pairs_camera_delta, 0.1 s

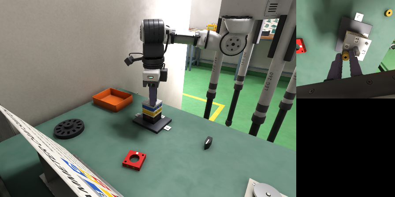R 18 6 579, 2 88 47, 17 -47 87, 17. Base. Camera 390, -1 -88 -47

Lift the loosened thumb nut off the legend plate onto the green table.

position x=+0 y=-3 z=-1 rotation rx=-0.3 ry=-26.9 rz=-14.4 grip=-17 | base forward=+0 left=+0 turn_left=+0.0
